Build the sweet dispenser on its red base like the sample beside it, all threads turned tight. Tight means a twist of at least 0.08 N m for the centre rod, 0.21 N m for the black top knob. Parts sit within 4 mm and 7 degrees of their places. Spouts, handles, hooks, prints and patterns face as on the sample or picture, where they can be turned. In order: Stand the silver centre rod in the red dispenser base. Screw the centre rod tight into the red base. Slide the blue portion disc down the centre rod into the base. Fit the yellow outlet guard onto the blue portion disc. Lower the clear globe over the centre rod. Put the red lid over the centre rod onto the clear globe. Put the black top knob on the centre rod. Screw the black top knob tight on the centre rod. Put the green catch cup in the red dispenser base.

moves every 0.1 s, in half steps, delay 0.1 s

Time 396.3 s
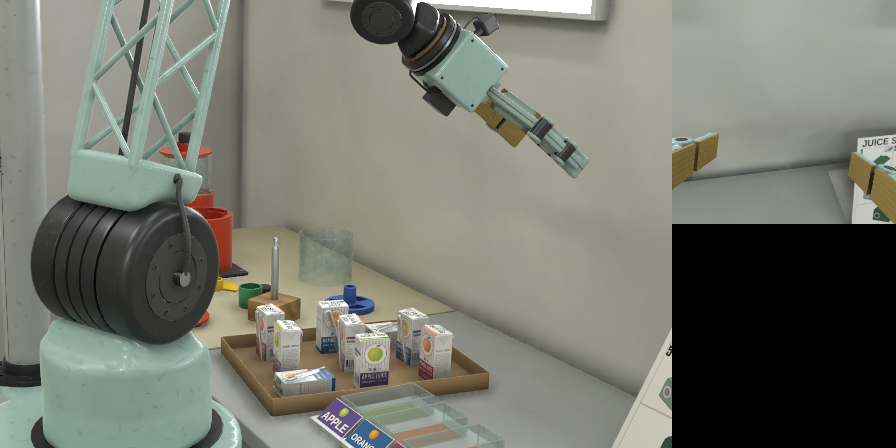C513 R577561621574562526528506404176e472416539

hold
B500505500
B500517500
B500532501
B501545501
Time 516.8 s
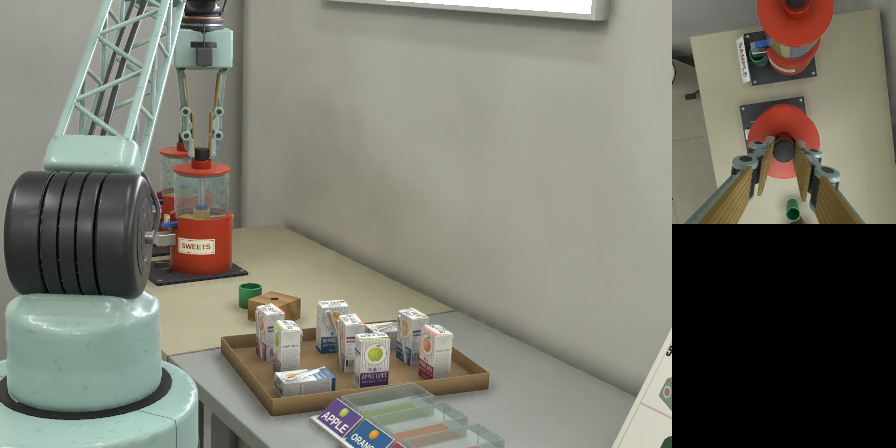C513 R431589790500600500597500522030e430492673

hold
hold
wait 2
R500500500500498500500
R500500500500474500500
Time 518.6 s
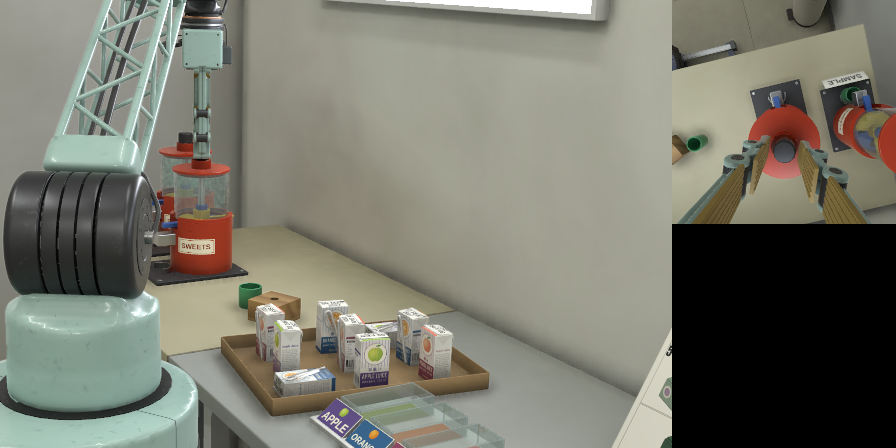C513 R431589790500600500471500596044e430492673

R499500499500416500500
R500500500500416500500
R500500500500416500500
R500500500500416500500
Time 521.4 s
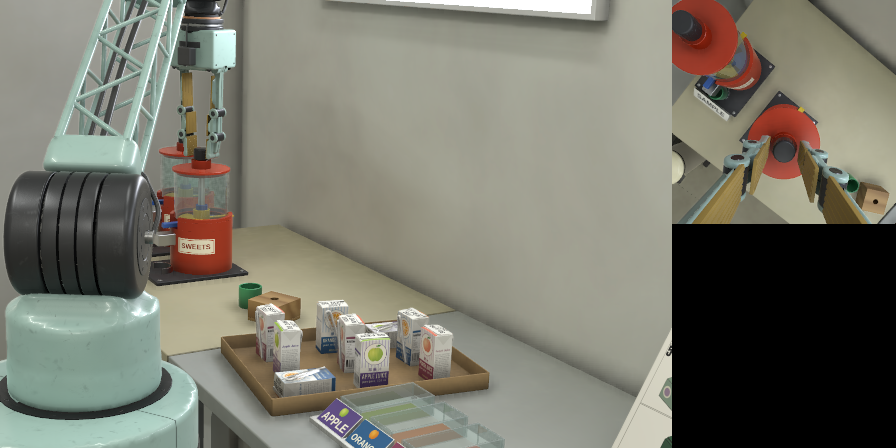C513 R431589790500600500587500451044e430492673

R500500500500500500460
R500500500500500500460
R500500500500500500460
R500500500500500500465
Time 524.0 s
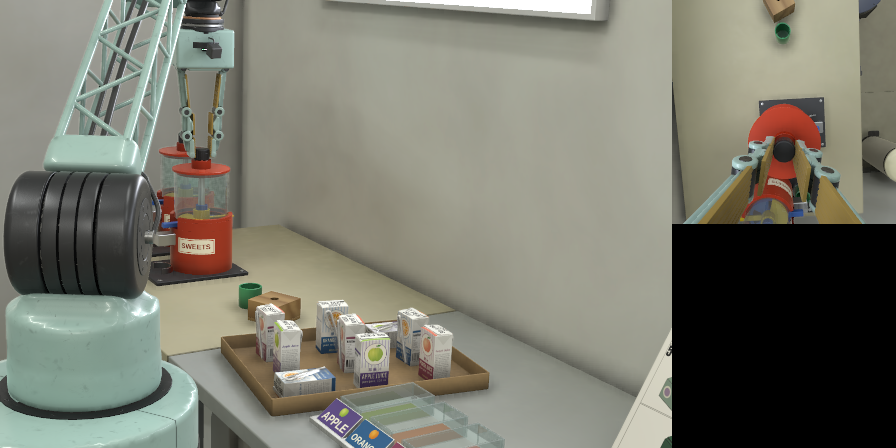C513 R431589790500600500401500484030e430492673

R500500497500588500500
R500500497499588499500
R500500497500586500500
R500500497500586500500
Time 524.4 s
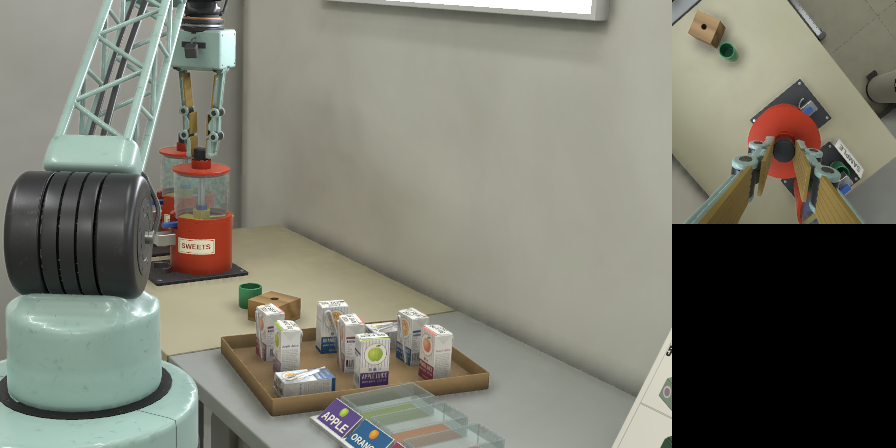C513 R431589790500600500410500545030e430492672

R500500497500586500500
R499500499497586500500
R499500499499586501500
R499500499499586501500
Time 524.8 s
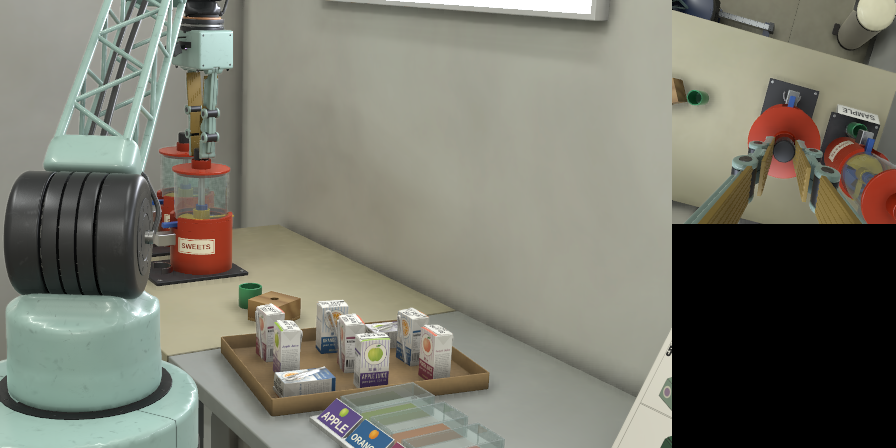C513 R432589790500600500453500588030e430492673

R499500499500586500500
R499500499500588500500
R499500499500588500500
R499500499500588500500
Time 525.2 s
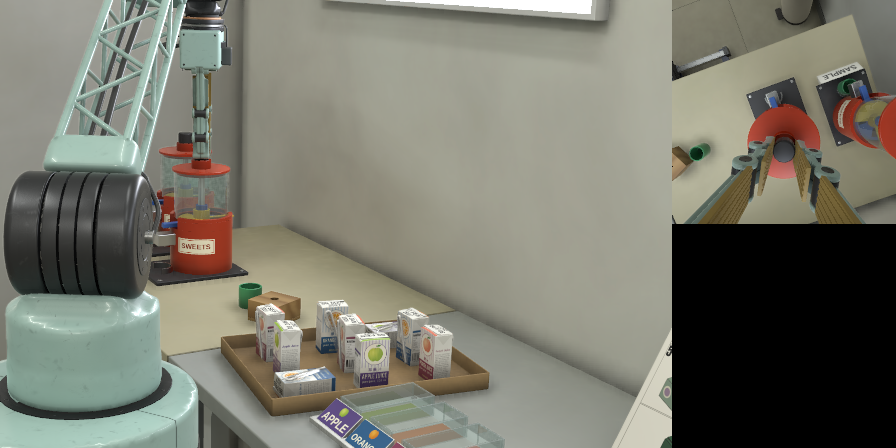C513 R432589790500600500513500599030e430492673

R499500499500588500500
R499502499500588500500
R500502500500588500500
R500502500500588500500
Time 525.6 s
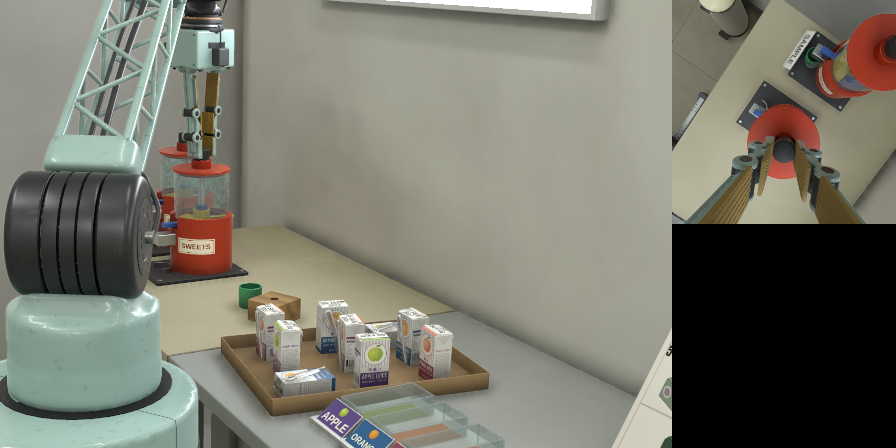C513 R431589790500600500568500574030e430492673

R500502500500590500500
R499502499500576500500
R499502499500544500500
hold
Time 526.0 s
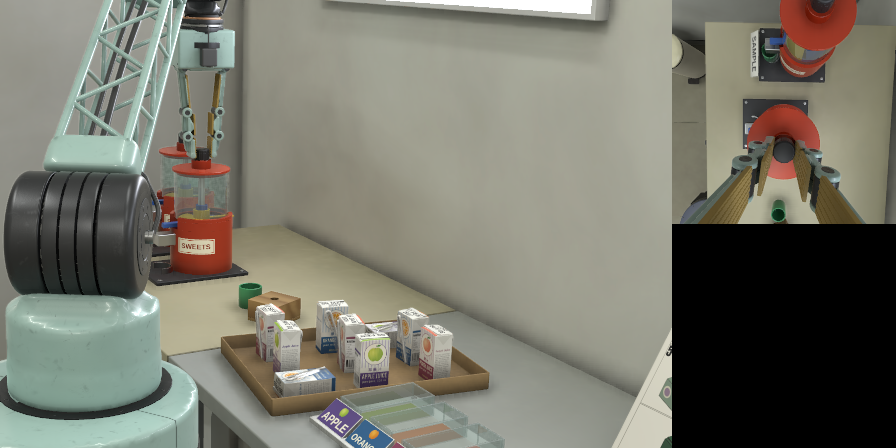C513 R431589790500600500594500534030e430492673

R500502500500506500500
hold
hold
R500502500500504500514
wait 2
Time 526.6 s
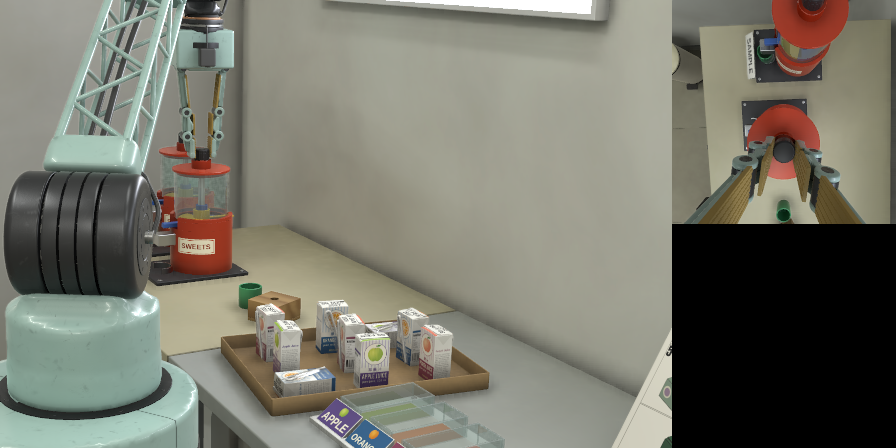C513 R431589790500600500594500533030e430492673

hold
hold
R500498500
hold
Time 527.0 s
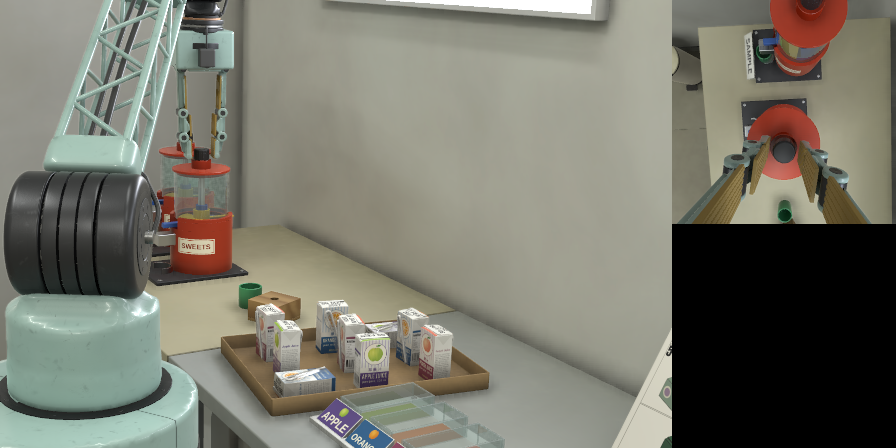C513 R431590790500600500595500531044e430492673

hold
R500472500500500500524
R503446494
R516440471501498501500
R529458447506496503500
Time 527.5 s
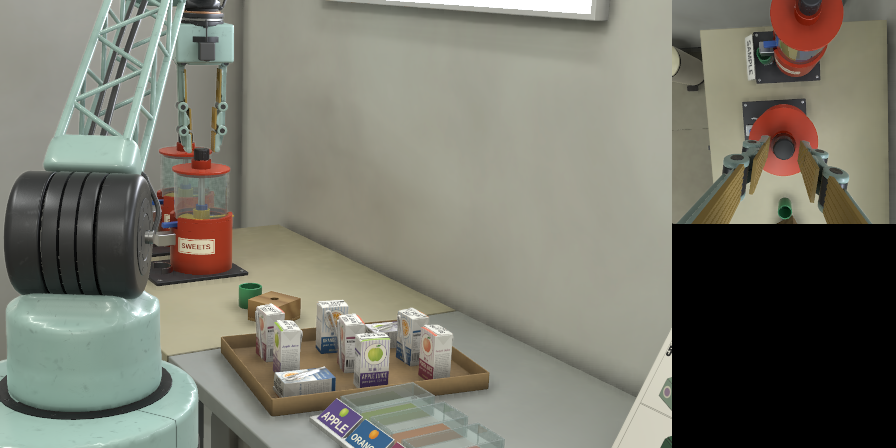C513 R432583789500600500595500532056e431488670

R538486433510494504500
R537508431513492504500
R538528430514490506500
R541538427515488507500
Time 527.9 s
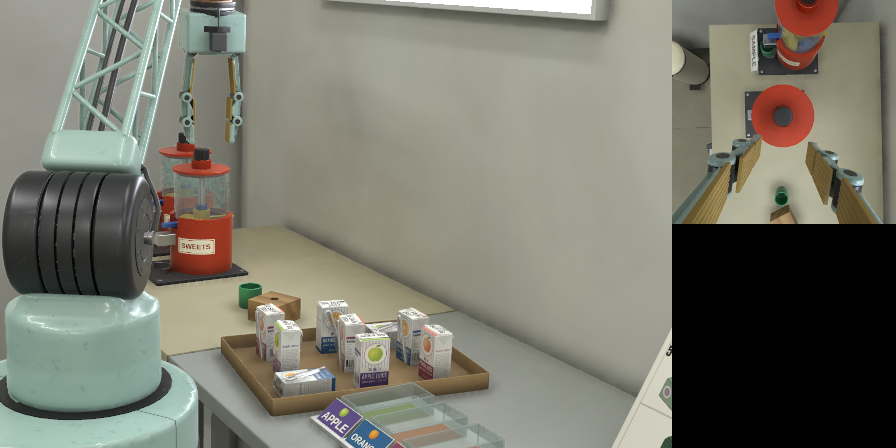C513 R439582776497600508593500536068e436466653

R543542420517488509500
R545552417520486509500
R547556416521484510500
R544554419518486510500
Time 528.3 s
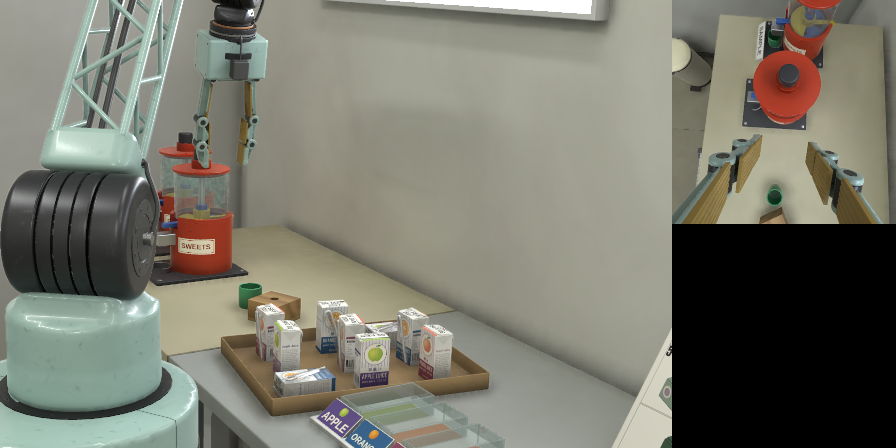C513 R448592760490597521589499545068e444451638

R541554427515488510500
R535552436513488510500
R532546444513488510500
R526544450510488510500
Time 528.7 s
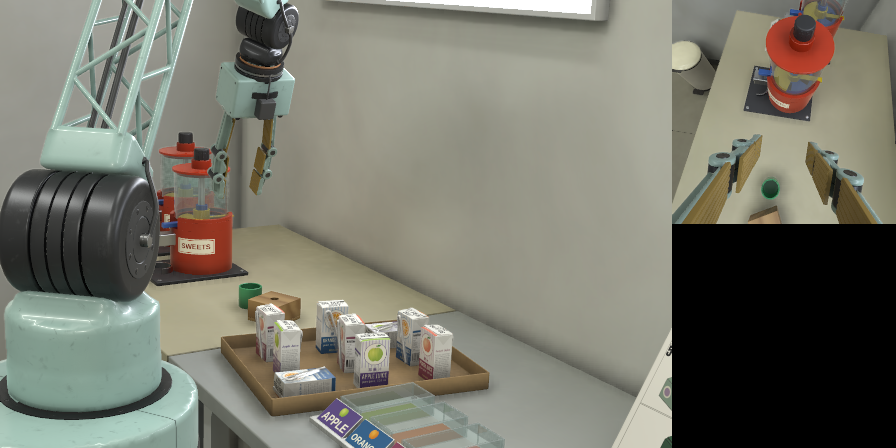C513 R456602745481593532585499553068e453447631

R522542454508490509500
R522542457508490509500
R521542458510490507500
R523546458510490507500
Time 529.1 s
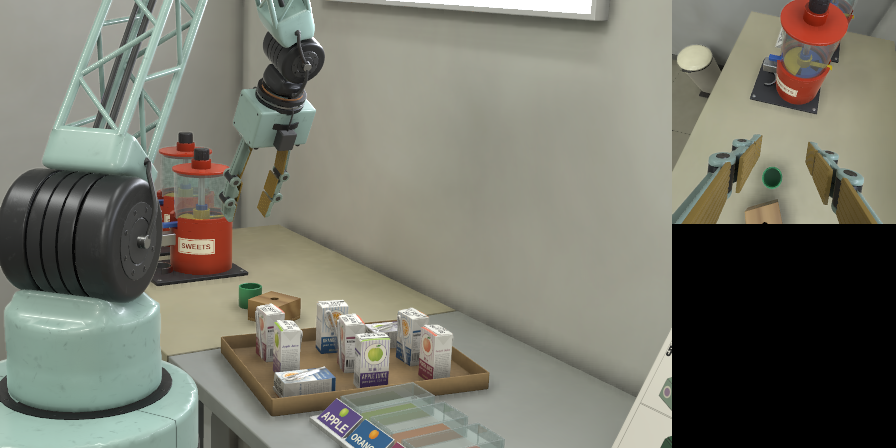C513 R461611736473588538581500558068e461448630

R521550458508492509500
R521562458508492509500
R521574458508492509500
R515578469507492507500
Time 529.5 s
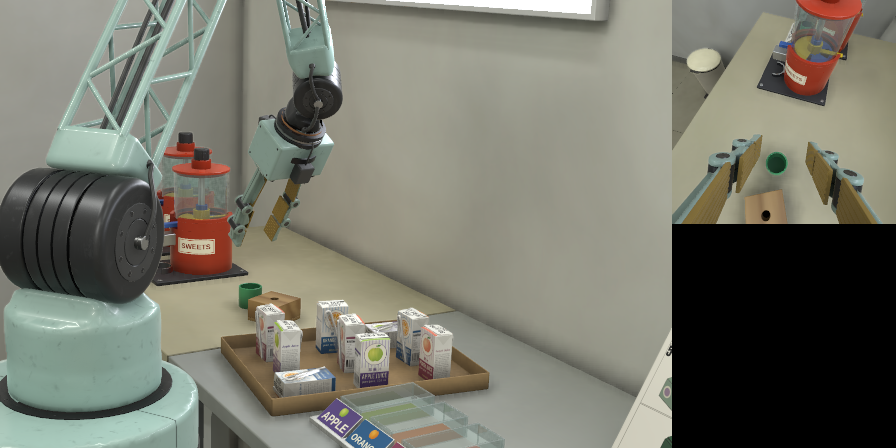C513 R465623727466584542578500563068e472454633

R505570485
R499546496
hold
R500500500
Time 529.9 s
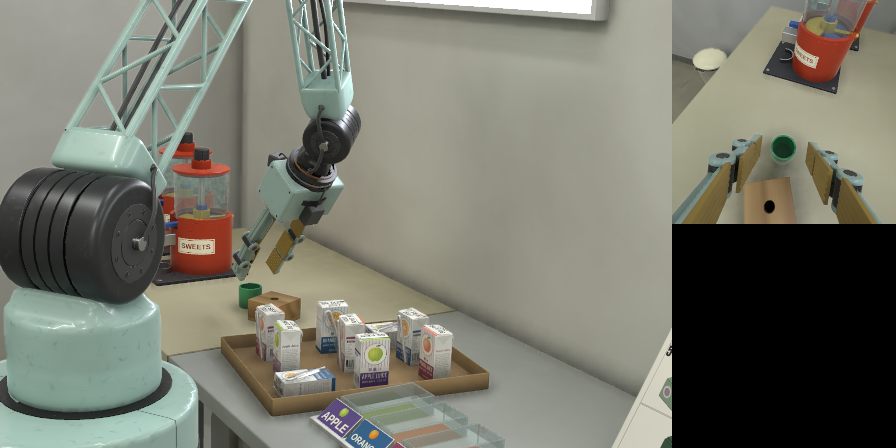C513 R467635724462582544576500565068e477460639

hold
hold
hold
R497516503
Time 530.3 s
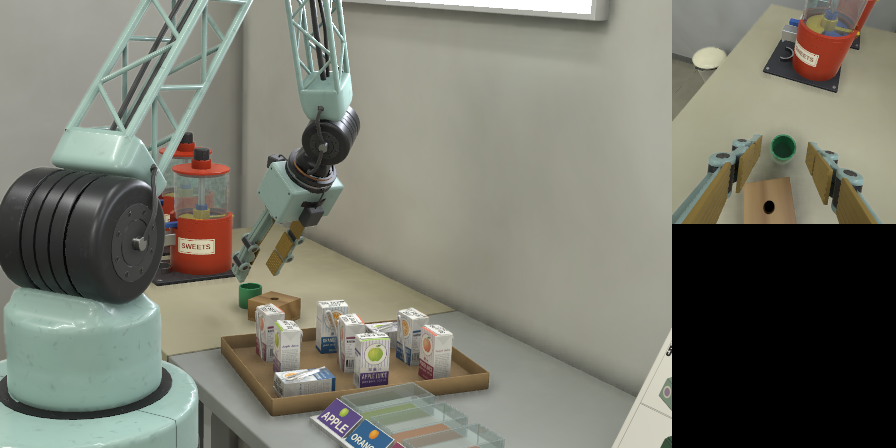C513 R467635724462582543576500565068e477460639

R493532507
R491546511
R491544511
R493536510
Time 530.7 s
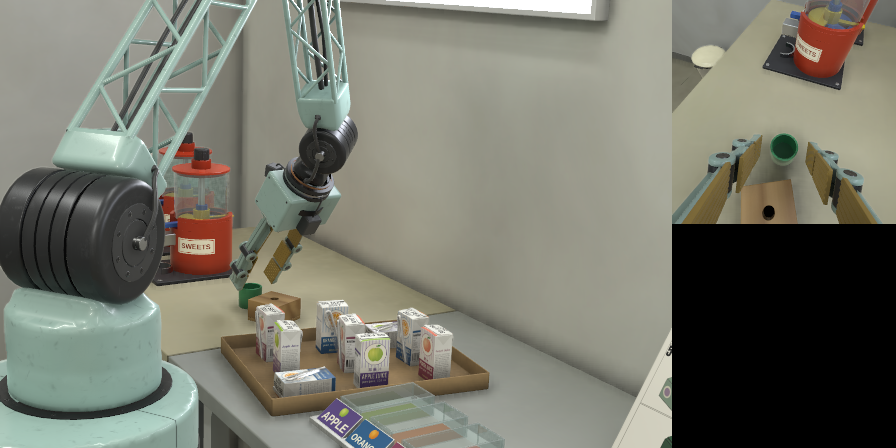C513 R465641726462582543576501565068e477466644

R494526506
hold
R500504500
hold
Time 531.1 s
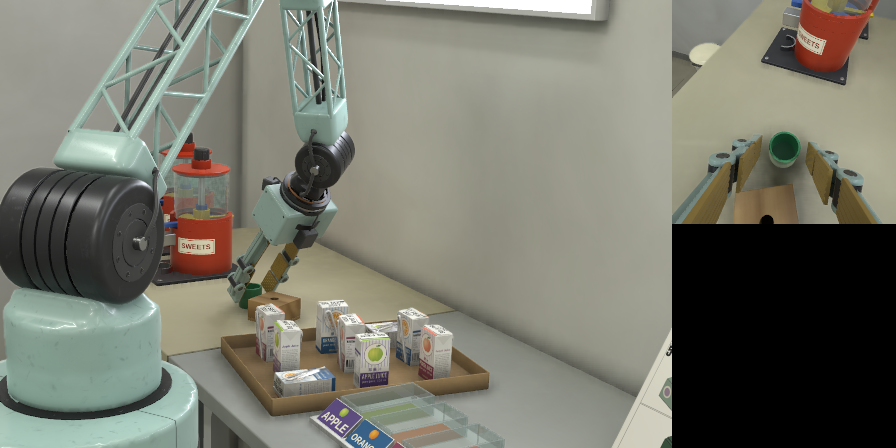C513 R464646727462582543576500565068e478469646

hold
R499500499500500500460
R499500499500500500460
R500500500500500500460
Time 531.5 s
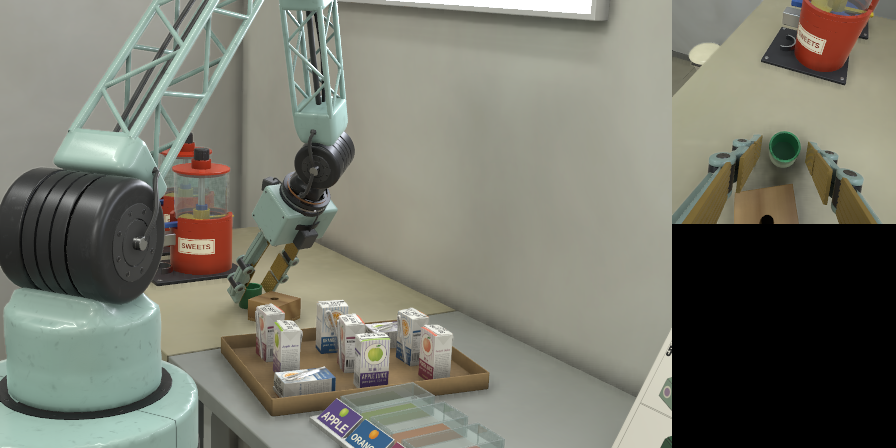C513 R464646727462582543576500565057e477469646

R500500500500500500460
R500500500500500500460
R500500500500500500490
R500500500500500500490
R500500500500500500490
hold
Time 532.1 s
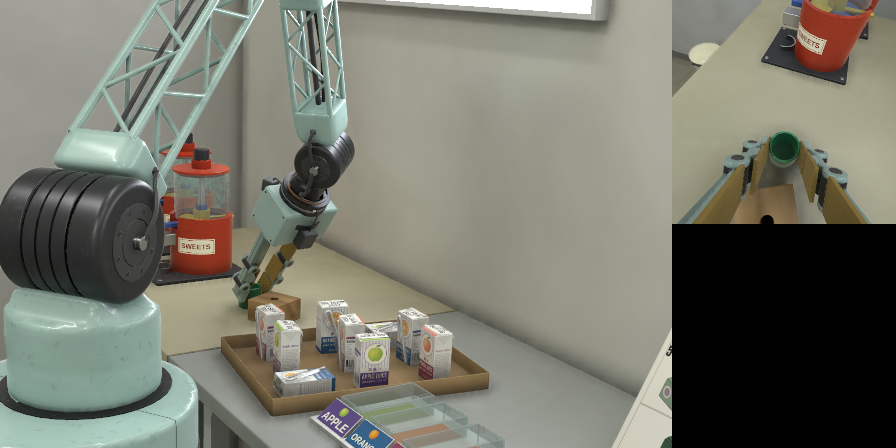C513 R464646727462582543576500565044e477469646

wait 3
R494484503501500499500
R486468508
R454458522499506496500
R426462538494516494500
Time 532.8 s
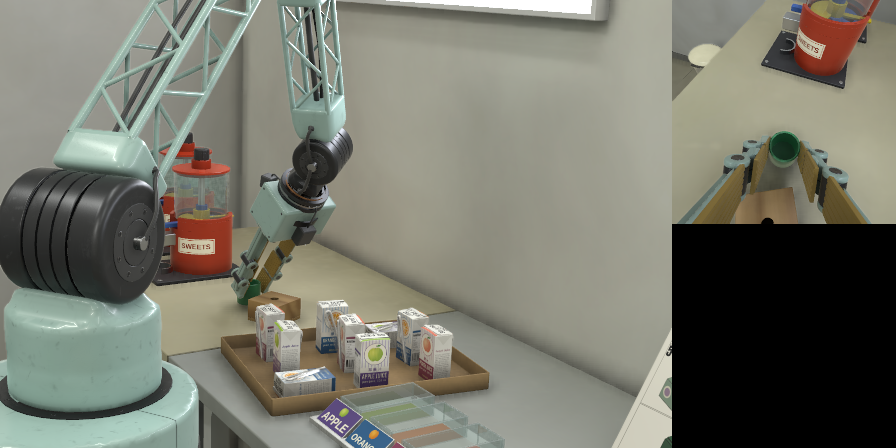C513 R462642728463582544576499565044e473465644

R409470546489530491500
R410476548486542488500
R410482545487550490500
R410486545490554490500
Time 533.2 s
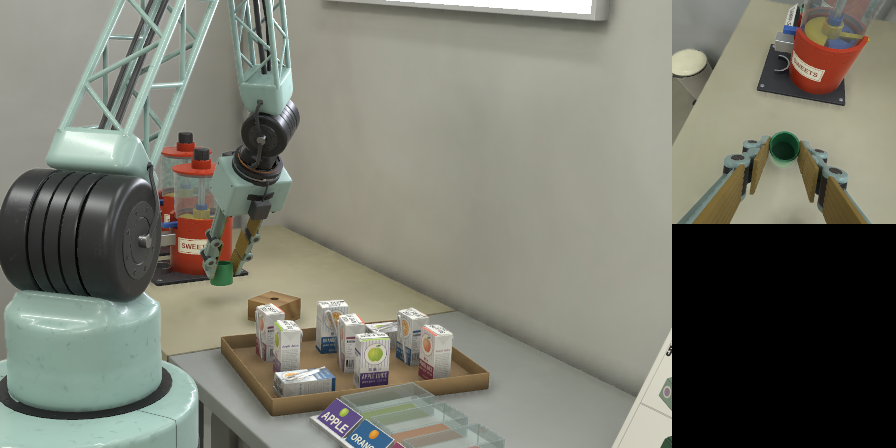C513 R444636737478587544589500546044e449458645

R413486545495556491500
R414488544497556491500
R429490538500546494500
R447490531501534496500
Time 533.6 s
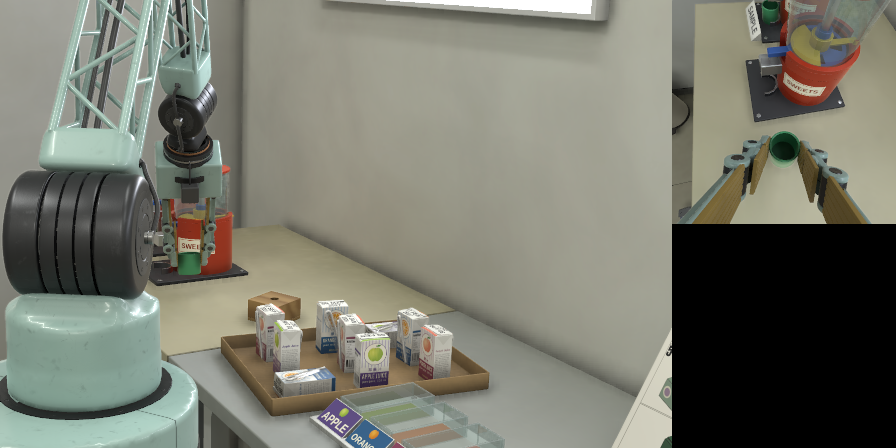C513 R426634745500590544600496508044e425458646

R461488529504528499500
R464494523504526499500
R453494526506532497500
R438494543511544497500
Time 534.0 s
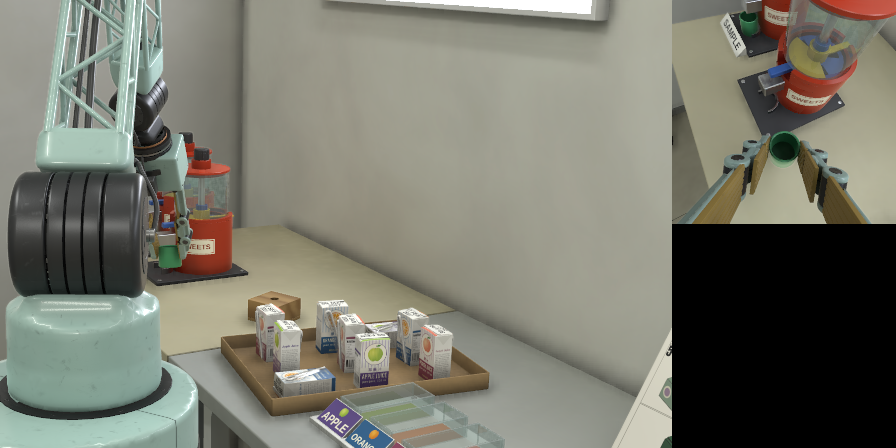C513 R418633750511589544599494487044e414460648

R427500545511554497500
R425504549514556497500
R432514557517550498500
R442528567518542499500
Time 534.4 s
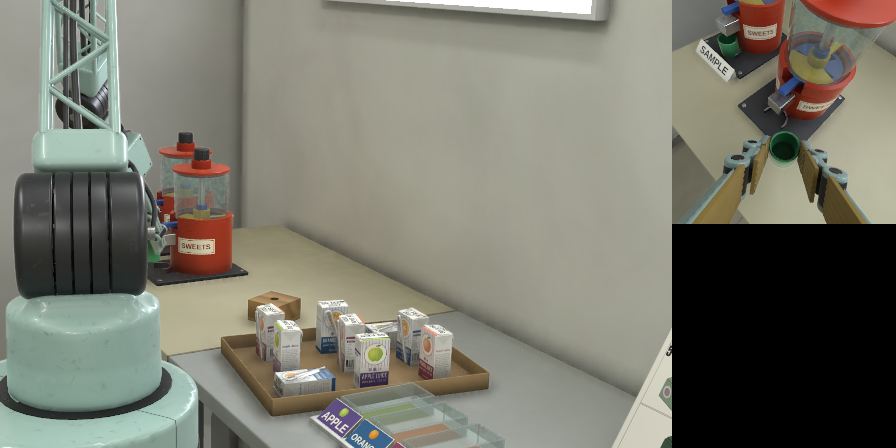C513 R403633759528586543587496452044e396470653

R465538559514528500500
R494534539510514499500
R508522520
R507510507504500501500
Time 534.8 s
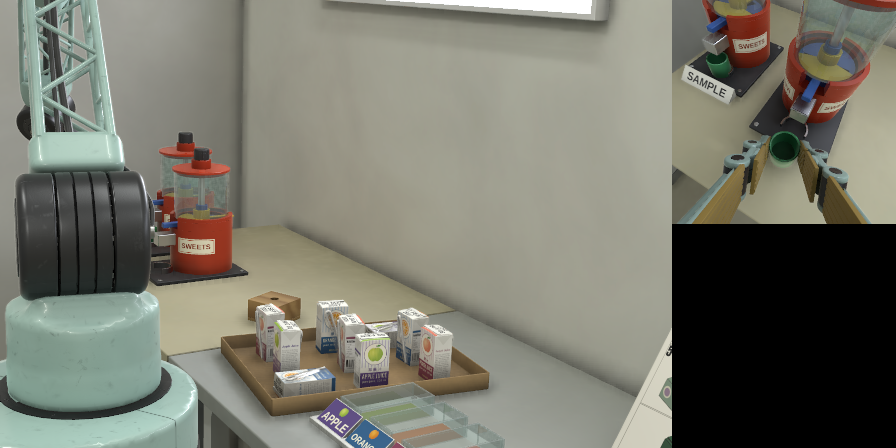C513 R398639770537582543577499436044e389481659

R503504500
hold
hold
hold
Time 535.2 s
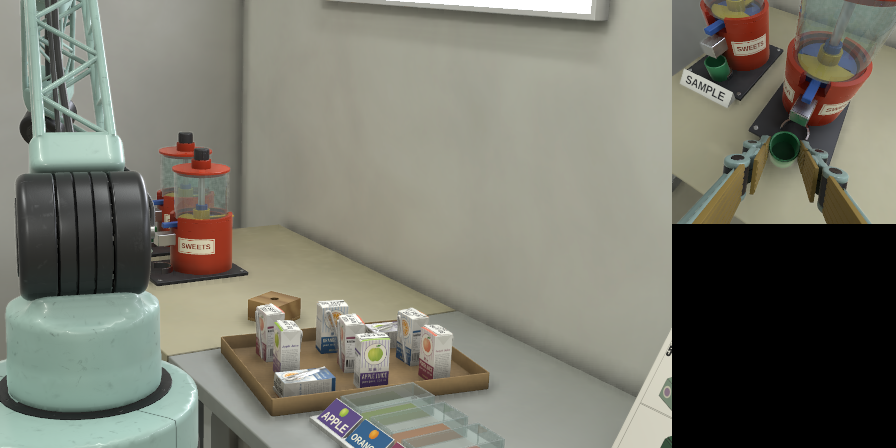C513 R398640770537582544577500436044e390481659

R508504503
R515510507
R524516513
R528516518
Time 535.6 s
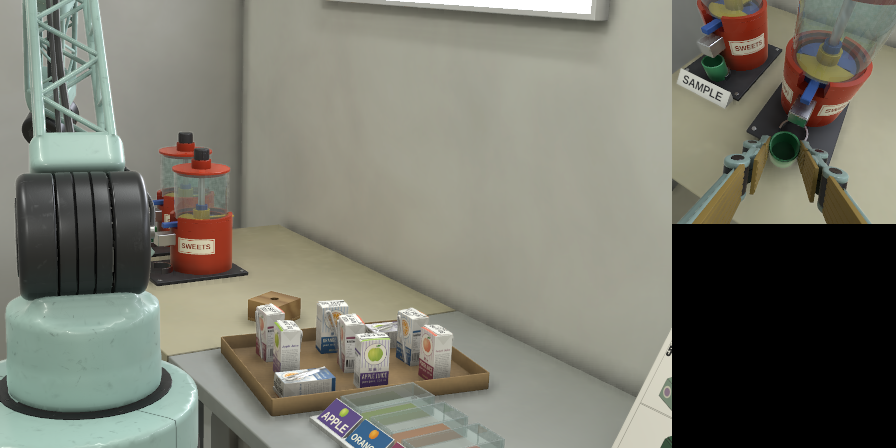C513 R400641771537582544577500436044e391482661

R532510519
R531506518500498500500
R525502515
R520502512
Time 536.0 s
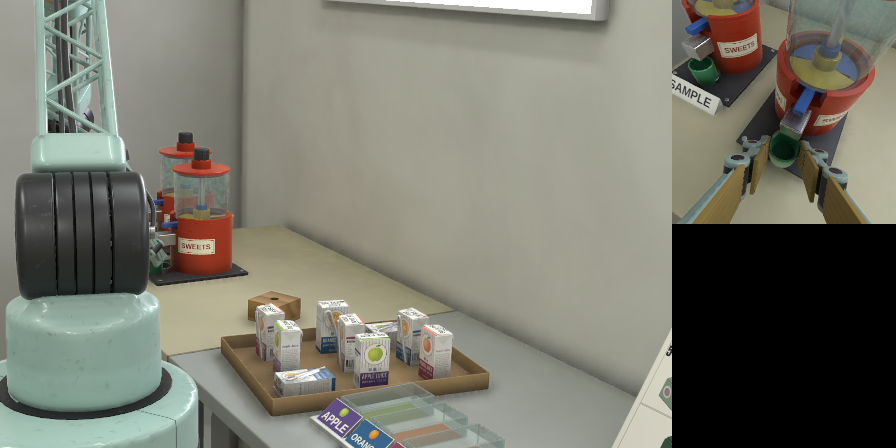C513 R406643775536582544577500437044e395484663

R514504506
R508504503
R501504501
R500504500
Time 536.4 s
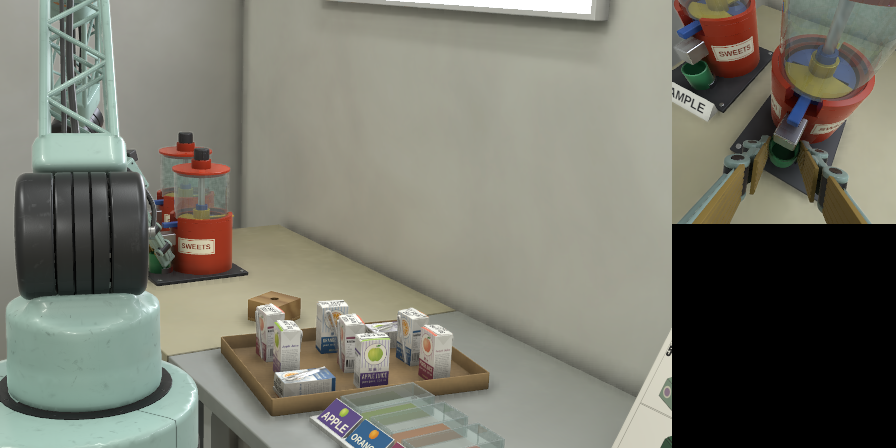C513 R409644776536582545577500437044e397485664

hold
hold
R500500500500500500500
hold
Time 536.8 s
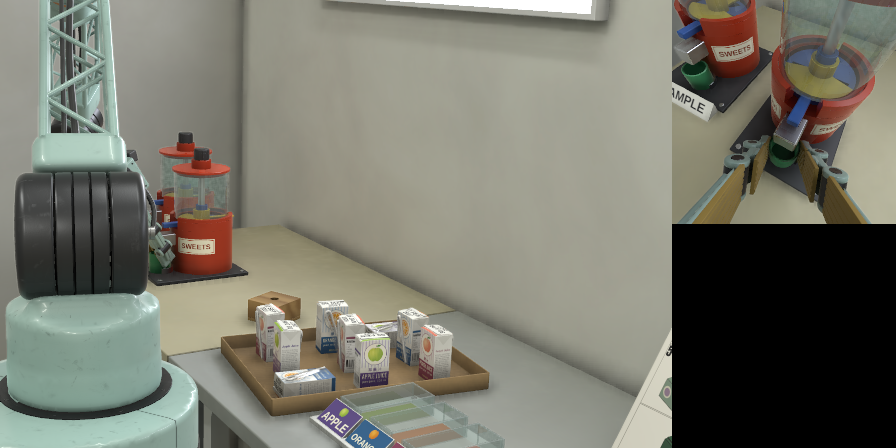C513 R409644776536582544577500437044e396485664

hold
hold
R500500500500500500513
hold
hold
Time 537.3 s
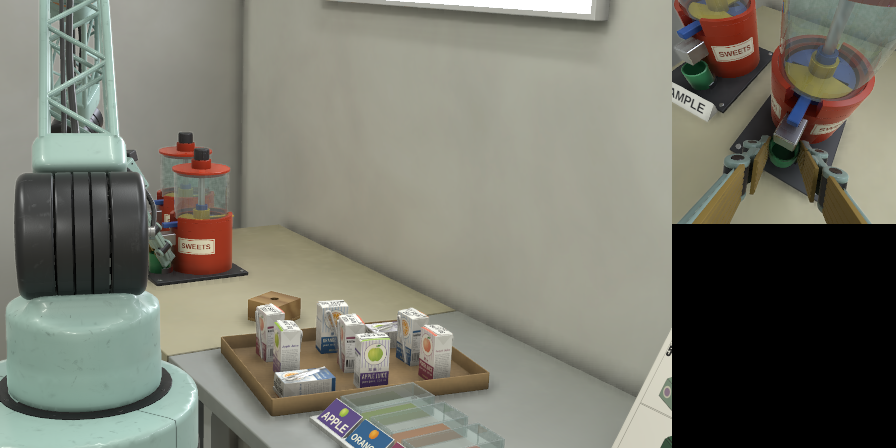C513 R409644776536582545577500437045e396485664

hold
hold
hold
R480490485499500501523
R461476471
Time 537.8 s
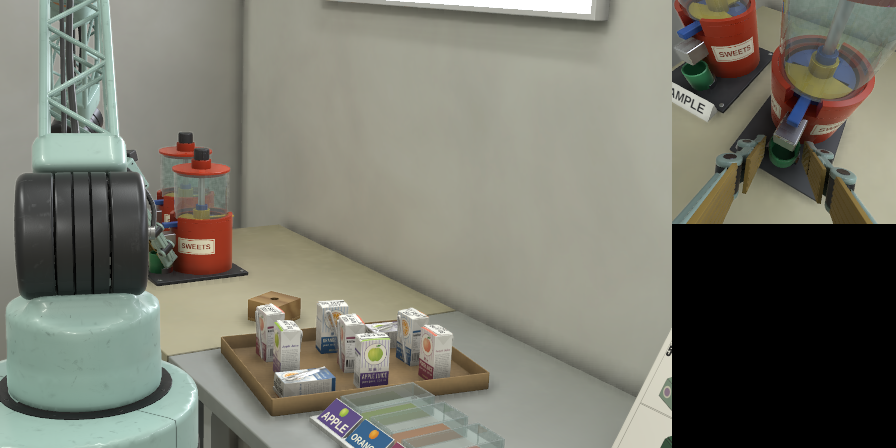C513 R409644776536582545577500437060e396484663

R443454458
R441438456
R451418464499502499500
R467404477
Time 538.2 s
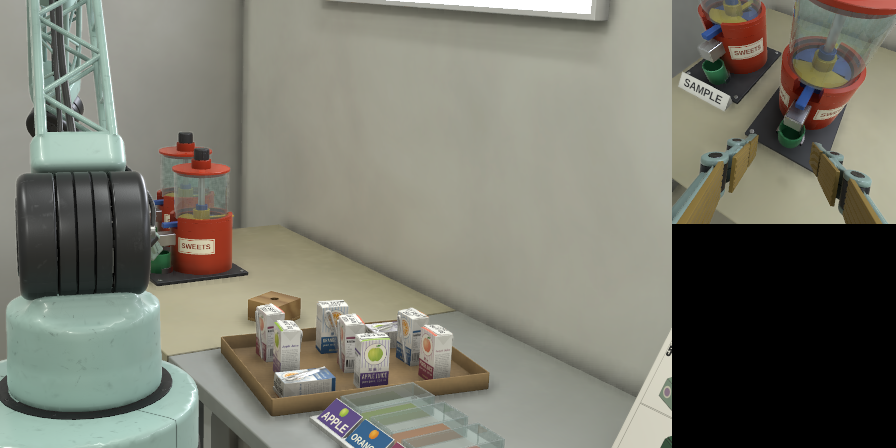C513 R398634768536582545578501437080e390474654

R480414485
R489432491
R494462497
hold
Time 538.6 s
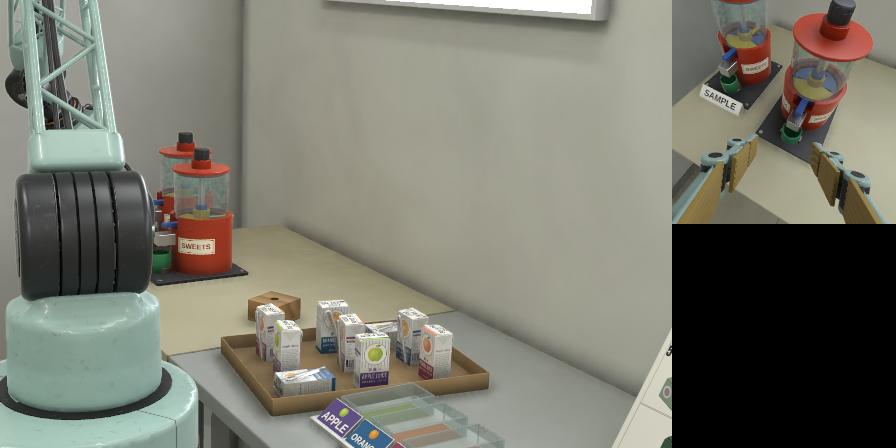C513 R394618765536582544577500436080e390465647

R500498500
hold
R500498500
hold
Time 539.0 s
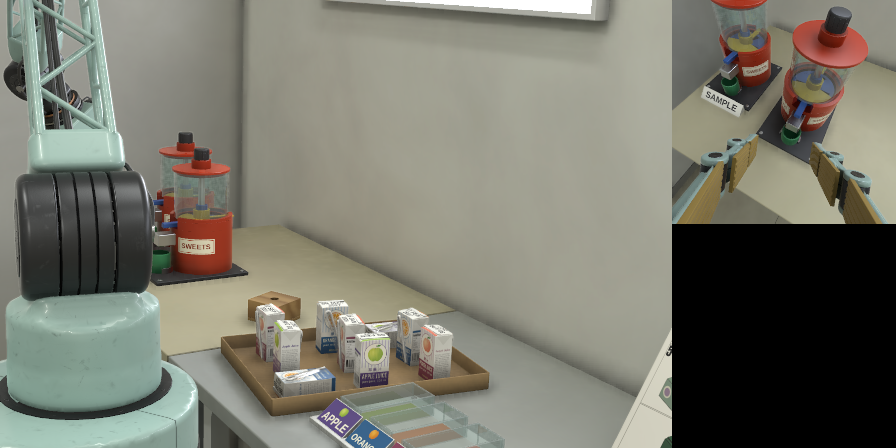C513 R394617765537582544577500436080e390465647

hold
hold
R499502501
hold
hold
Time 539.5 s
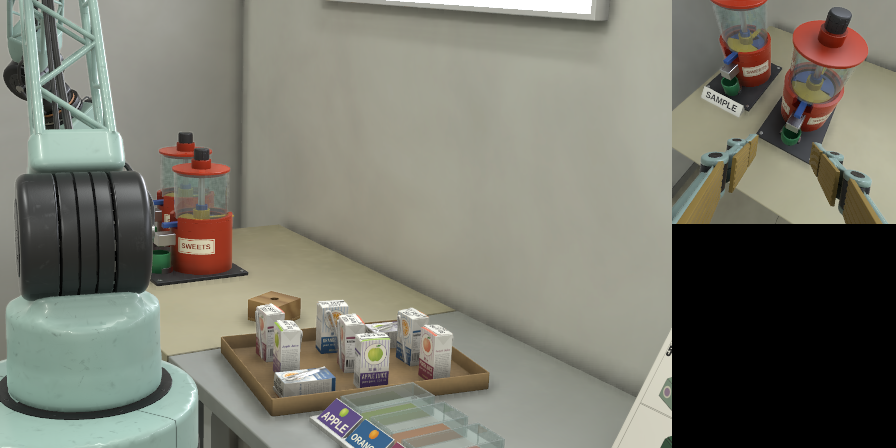C513 R394617765537582544577500436080e390466647

hold
hold
hold
hold
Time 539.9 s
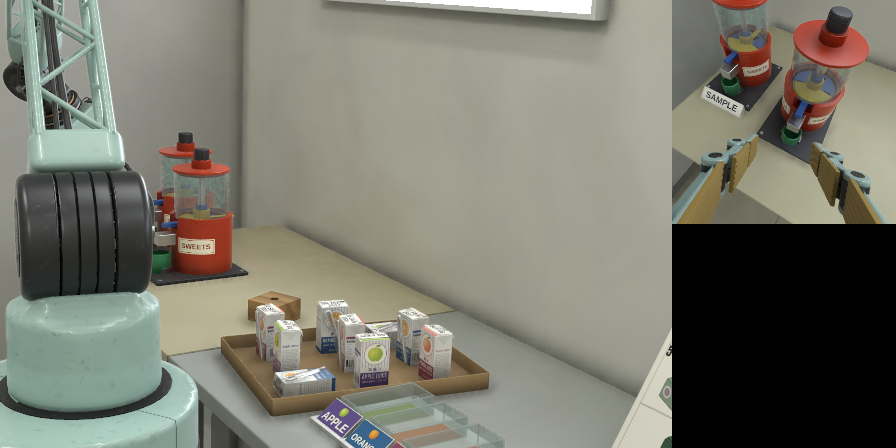C513 R394617765537582544577500436080e390466647

hold
hold
hold
hold
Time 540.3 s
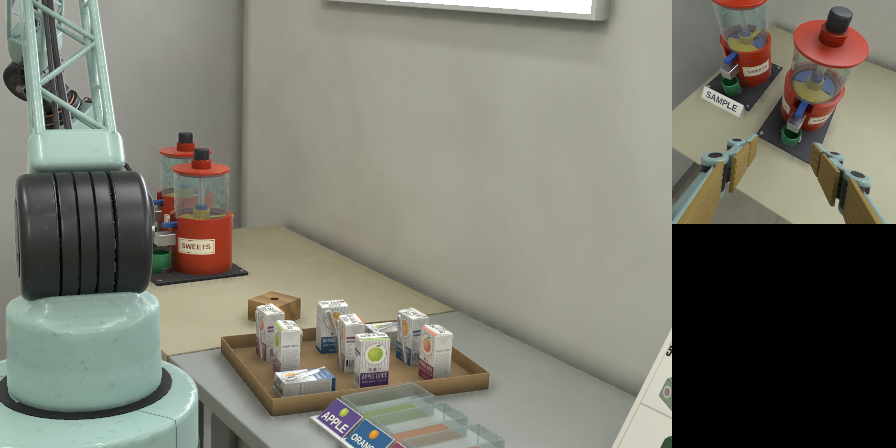C513 R394617765537582544577500436080e390466647

done
